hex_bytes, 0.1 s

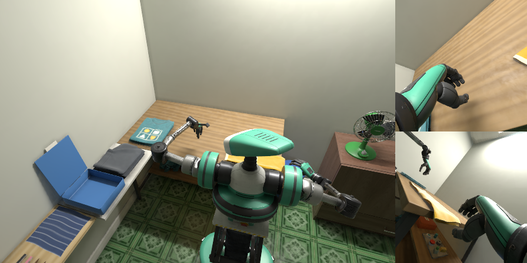R 628 1212 1121, -51 55 66, -34 -83 43, 46, tips 15 16 124, 21 77 126, 4 77 125, -12 78 122, -28 80 109. L -19 1089 1355, 0 100 0, -28 0 -96, 28, tips 15 -25 124, 21 -68 125, 4 -68 125, -12 -69 122, -28 -71 109. Base. Camera 1238, -2 61 79, 100 3 0

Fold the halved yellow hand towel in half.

8137E385779D80180284E800800800800800800800800800800800800800800800800800800800800800B48800800800800800800800800800800800800800800800800800800
